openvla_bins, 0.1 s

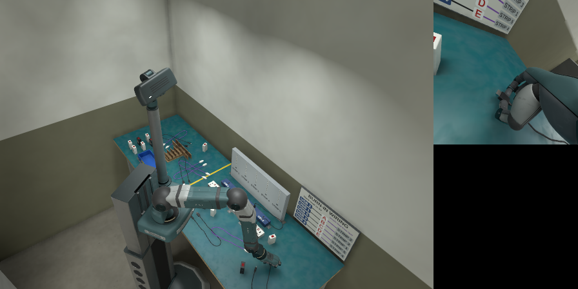R 299 664 1689, 5 70 71, 96 17 -23, 4, tips 18 33 106, 19 60 108, 6 44 63. Base. Camera 1617, 1 -76 -65

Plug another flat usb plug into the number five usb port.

135 129 128 136 138 132 0 128 128 128 128 128 128 128 128 128 128 128 128
